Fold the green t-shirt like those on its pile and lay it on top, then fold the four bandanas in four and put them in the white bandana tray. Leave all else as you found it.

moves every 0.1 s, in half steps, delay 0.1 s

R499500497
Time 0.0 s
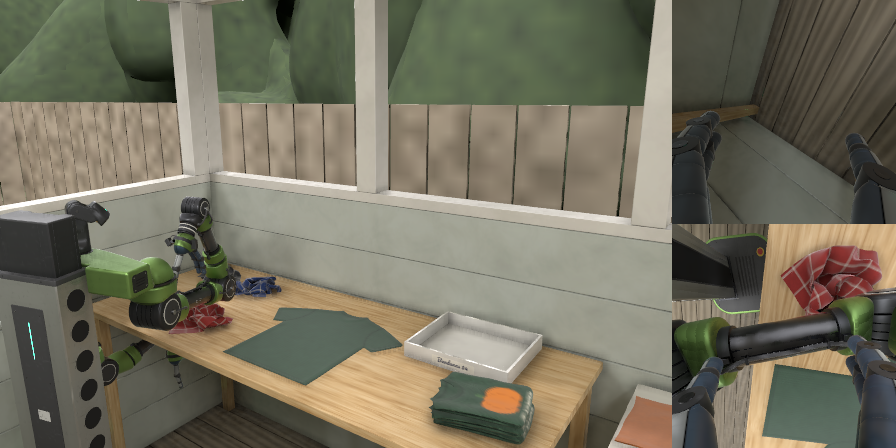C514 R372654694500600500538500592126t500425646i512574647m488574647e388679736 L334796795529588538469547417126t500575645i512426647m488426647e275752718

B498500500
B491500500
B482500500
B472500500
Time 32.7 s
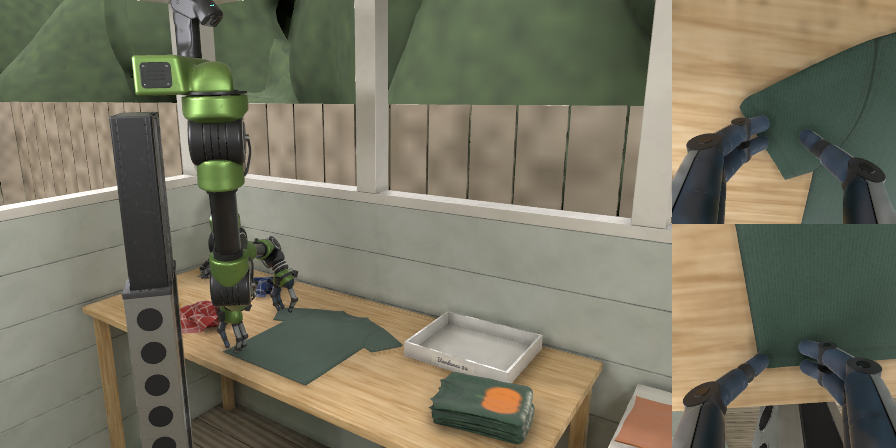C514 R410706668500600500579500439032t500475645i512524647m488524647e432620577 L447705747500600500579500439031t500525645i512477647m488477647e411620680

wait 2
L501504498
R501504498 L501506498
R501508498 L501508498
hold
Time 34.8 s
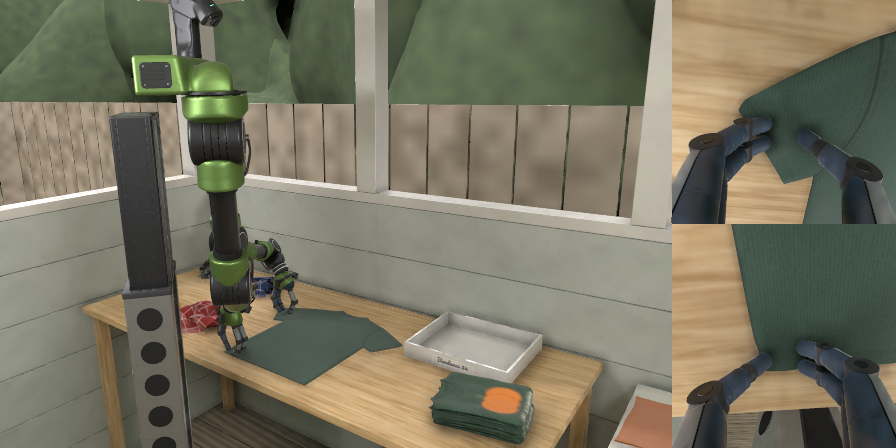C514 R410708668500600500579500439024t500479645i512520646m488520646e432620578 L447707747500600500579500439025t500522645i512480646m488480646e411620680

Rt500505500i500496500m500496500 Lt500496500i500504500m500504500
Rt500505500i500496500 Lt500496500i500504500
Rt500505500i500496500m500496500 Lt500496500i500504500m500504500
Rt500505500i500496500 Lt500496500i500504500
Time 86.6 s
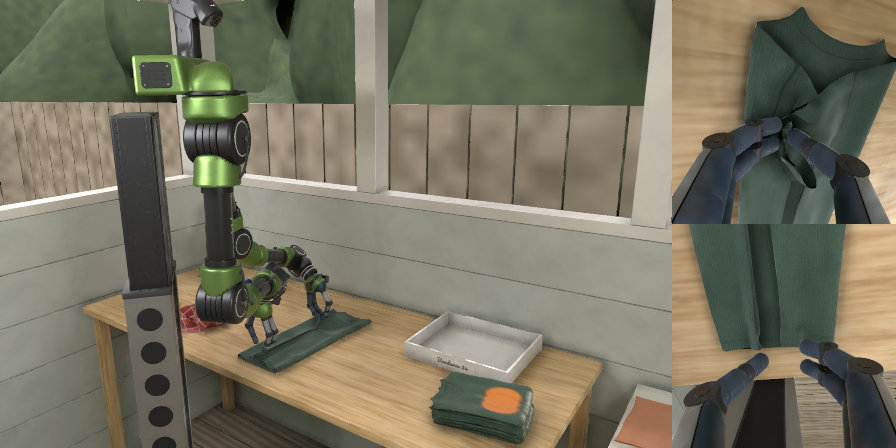C514 R438692646500600500579500439032t500475646i512524646m488524647e431620554 L484703725522596483576472441013t500516645i512485646m488485646e414620679

L497498501510500515500t500505500i500495500m500495500
L498498499510500512500i500499500
Lt500499500m500501500
L500500500
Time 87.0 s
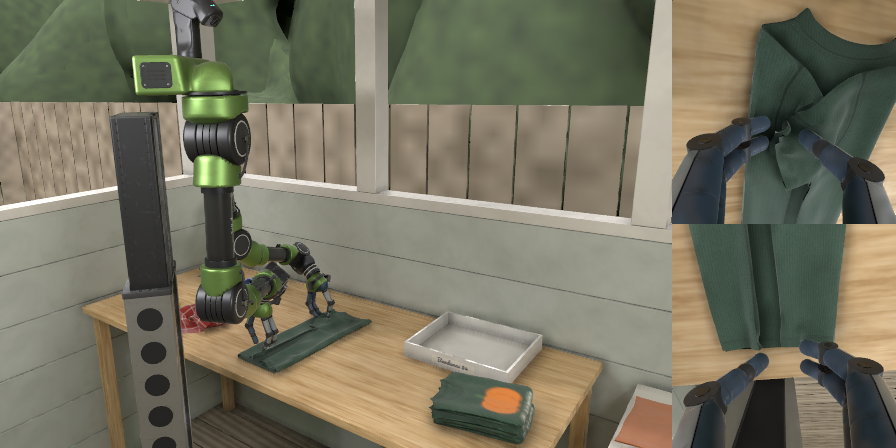C514 R438692646500600500579500439032t500475646i512524646m488524647e431620554 L483703725515598489578481440030t500524645i512477646m488477646e413620678

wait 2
L499500502
L494500503503500504500
L488498510506500510500
L483498511510500515500
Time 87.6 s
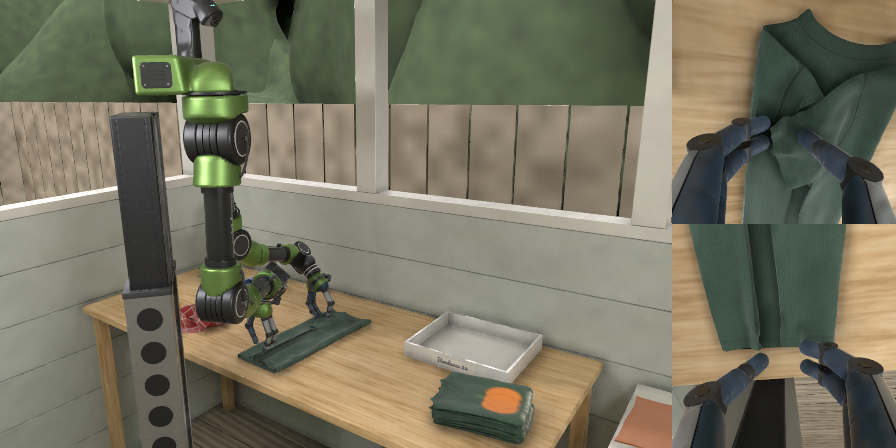C514 R438692646500600500579500439032t500475646i512524646m488524647e431620554 L483703725513599490578483440029t500524645i512477646m488478647e413620677

L477496513513500518500
L476492512515500519500
L476482512514500516500
L475468505510500512500
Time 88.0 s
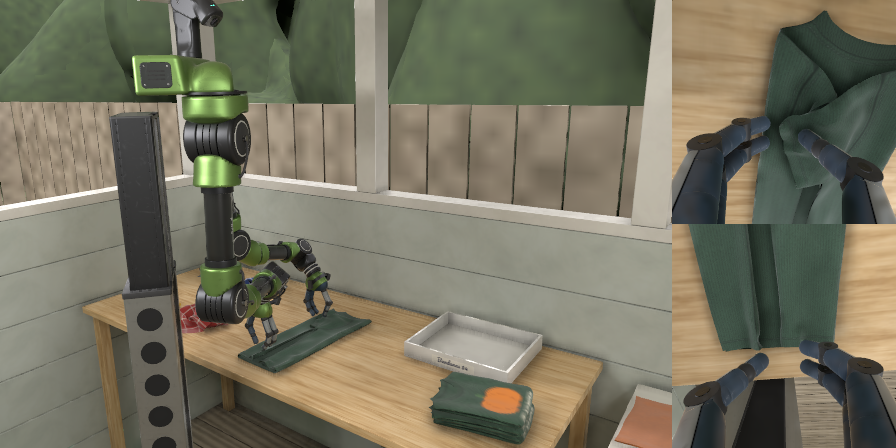C514 R438692646500600500579500439032t500475646i512524646m488524647e431620554 L480702727504600497579495439029t500524645i512477646m488478647e412621676

L473452499
L476442494
L477440492
L484456492
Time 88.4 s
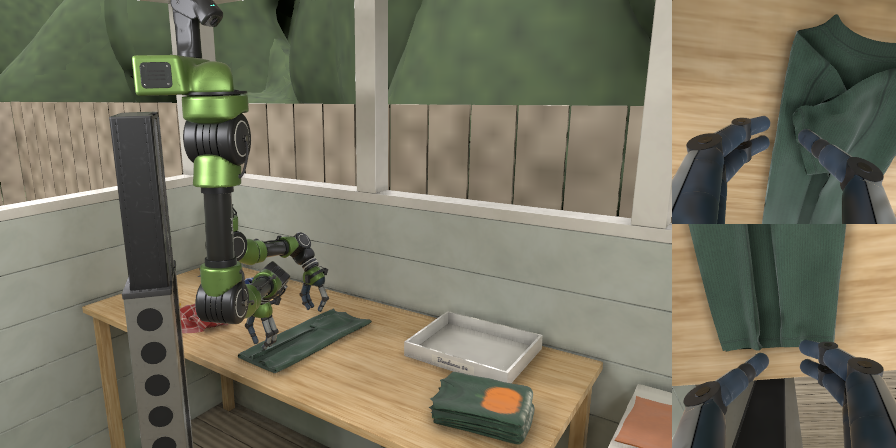C514 R438692646500600500579500439032t500475646i512524646m488524647e431620554 L476695728500600500579500439029t500524645i512477646m488478647e409621672

L491474495
hold
hold
hold
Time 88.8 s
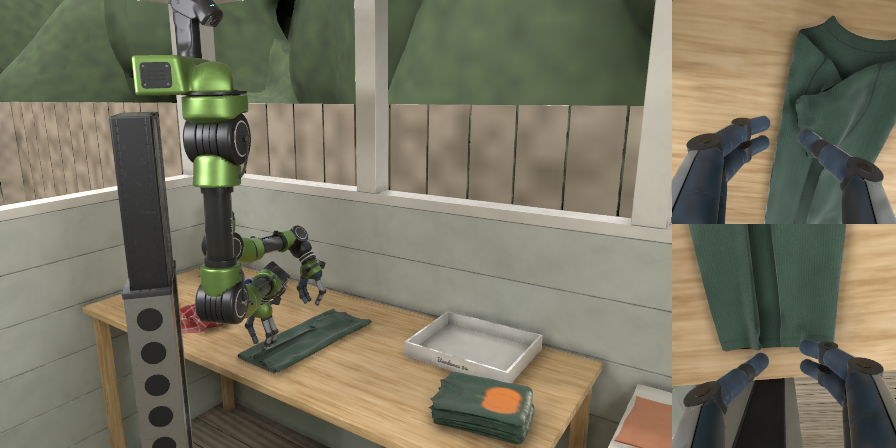C514 R438692646500600500579500439032t500475646i512524646m488524647e431620554 L474690727500600500579500439029t500524645i512477646m488478647e408621670

hold
R503500490500504500500t500502500i500499500m500499500 L505502478500502500500t500499500i500501500m500501500
R508498481500510500500t500509497i500494498m500494498 L509504453502506501500t500494498i500504499m500505499
R511496472498514499500t500503500i500499500m500498500 L512504430502510501500t500498500i500501500m500502500
R511496467498516499500t500508497i500494498m500493498 L512502418502512501500t500494499i500505499m500505499
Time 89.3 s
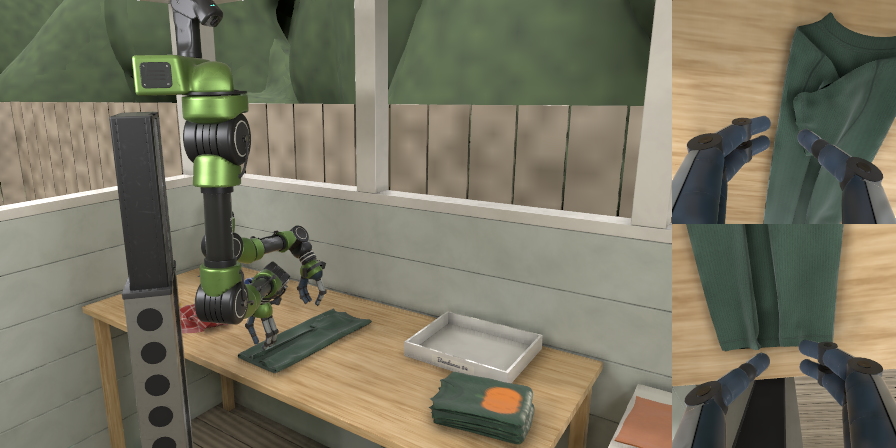C514 R438691645500600500577500437024t500480644i512522646m488521646e430620551 L475690723500600500578501438024t500521645i512479646m488480646e406621668

R511494463498516499500t500498501i500499501m500500501 L509502410500514500500t500500501i500501500m500501500
R512492461498518499500t500503500i500498500m500498500 L506502404500516500500t500502501i500500501m500499501
R514490457498520499500t500496502i500501501m500502501 L501500396499518502500m500498501
R512490456500522500500i500501501 L495498389500518500500m500498500
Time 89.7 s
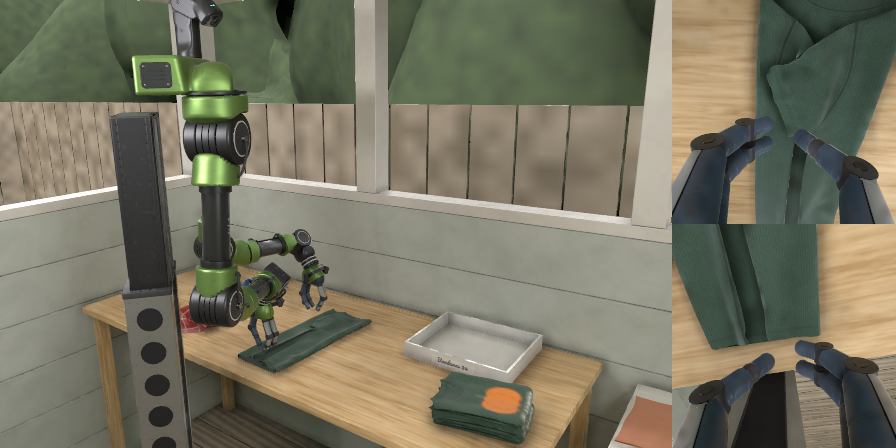C514 R440690640500600499572499431021t500481644i512520646m488519646e428619547 L477690711499600501574501433022t500520645i512480646m488482646e402620665

R512488452500522500500 L488496383500520500500
R511486449500524500500 L478494375500520500500
R511482449499524497500 L468492372500522500500
R510480447498526499500 L458488369500524500500
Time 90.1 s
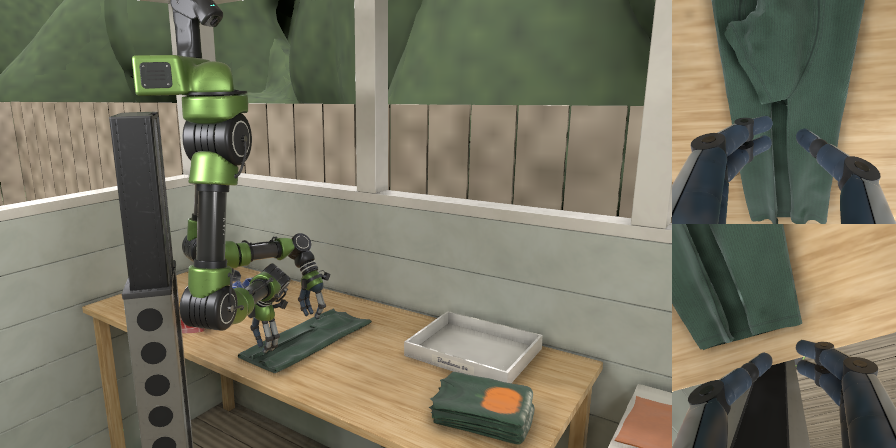C514 R442688633500600499564499423024t500479646i512521647m488520646e425618540 L476690694498600502567502426025t500522646i512479647m488480646e393619661

R509478448498526499500 L448484373498526499500
R509476448500526500500 L438480377498526499500
R507474449501526498500 L429478383498526499500
R504474450501526498500 L421474393497526501500
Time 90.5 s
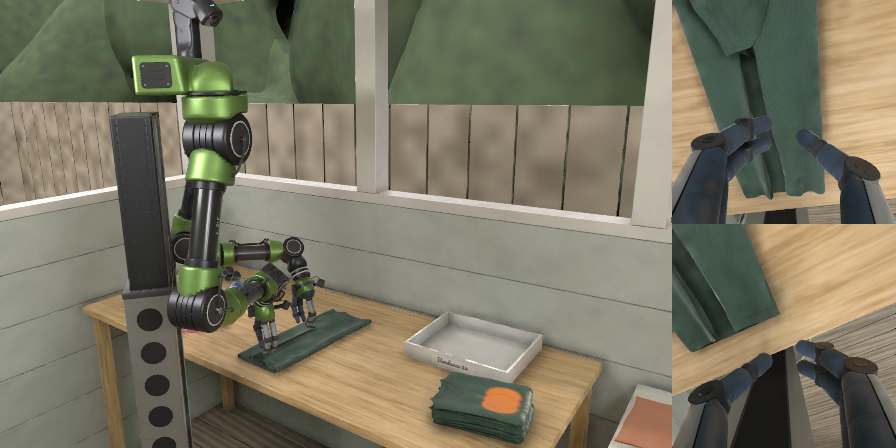C514 R444685625500600498552499415025t500479646i512521647m488520646e421615532 L469687674499600503556503417025t500522646i512479647m488480646e379616661

R505474453500524500500 L417472404497526501500
R503474456500524500500 L415470417498526499500
R503474461500522500500 L416468428496526498500
R501474464500520500500 L418468441496524498500
